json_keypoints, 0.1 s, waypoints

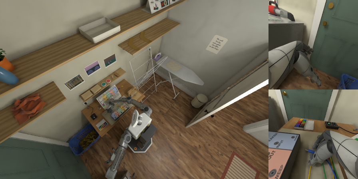R 643 116 771, -44 11 -89, 25 97 -1, 9, tips 17 32 122, 18 69 124, 7 47 80, -11 43 72. L 118 582 800, 59 47 -66, 59 -81 -4, 104, tips 9 10 133, 25 -112 135, 6 -113 135, -11 -113 131. Base. Camera -158 308 2603, 38 -39 -84, -72 -70 0
{"right": {"points": [696.0, 103.2, 877.9, 639.8, 101.9, 770.8, 647.2, 130.4, 770.6], "thumb": [16.7, 32.4, 122.1], "index": [18.2, 69.2, 123.9], "middle": [7.1, 46.9, 79.8], "ring": [-11.1, 43.3, 71.8]}, "left": {"points": [47.2, 525.7, 878.7, 154.4, 531.8, 796.9, 81.5, 631.5, 802.3], "thumb": [8.8, 9.9, 133.1], "index": [24.8, -112.5, 134.8], "middle": [6.5, -112.6, 135.3], "ring": [-11.4, -113.2, 131.3]}, "base": [0.0, 0.0, 0.000]}

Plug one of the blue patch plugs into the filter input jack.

{"right": {"points": [696.5, 103.2, 875.2, 641.4, 106.5, 768.1, 646.4, 125.8, 768.0], "thumb": [18.1, 39.3, 122.1], "index": [19.3, 61.3, 124.0], "middle": [7.1, 47.0, 80.0], "ring": [-11.1, 43.3, 71.9]}, "left": {"points": [47.3, 525.8, 879.5, 154.6, 531.9, 797.8, 81.7, 631.7, 803.2]}, "base": [0.0, 0.6, 0.000]}
